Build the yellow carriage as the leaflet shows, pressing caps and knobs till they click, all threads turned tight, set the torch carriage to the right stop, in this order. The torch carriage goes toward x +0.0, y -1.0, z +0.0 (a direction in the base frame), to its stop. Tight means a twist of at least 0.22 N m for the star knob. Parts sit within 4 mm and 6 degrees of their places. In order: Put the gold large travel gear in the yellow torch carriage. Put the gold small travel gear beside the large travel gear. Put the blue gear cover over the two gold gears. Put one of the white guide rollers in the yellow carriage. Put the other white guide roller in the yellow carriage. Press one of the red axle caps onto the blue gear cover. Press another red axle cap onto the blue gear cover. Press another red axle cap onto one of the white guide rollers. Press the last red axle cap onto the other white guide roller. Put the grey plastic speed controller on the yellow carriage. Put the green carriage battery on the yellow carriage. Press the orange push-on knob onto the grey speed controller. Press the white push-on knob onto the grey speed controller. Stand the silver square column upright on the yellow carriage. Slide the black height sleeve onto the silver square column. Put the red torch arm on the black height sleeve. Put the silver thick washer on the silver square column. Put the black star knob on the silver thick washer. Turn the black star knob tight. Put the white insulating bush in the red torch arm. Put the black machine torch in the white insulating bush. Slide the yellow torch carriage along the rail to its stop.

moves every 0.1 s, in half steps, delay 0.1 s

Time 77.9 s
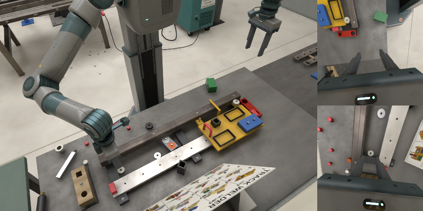C549 R445686336500600500548500412039e376626387 L608646460500600500452500588069e643573537

R501566502500502500500
R497540502
hold
hold
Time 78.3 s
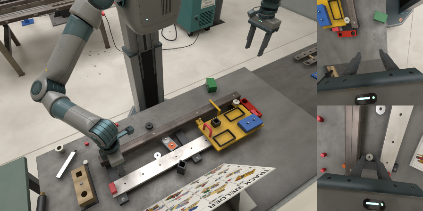C549 R446697335499600500547501412039e380631388 L607646460500600500452500588069e643573537

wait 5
R498498501
hold
hold
R494500502499500498497
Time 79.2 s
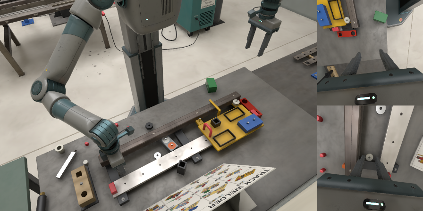C549 R446697335500600500547500412039e380632389 L607646460500600500452500588069e643573537

R492500503
R492502503
R495504503
R497516502
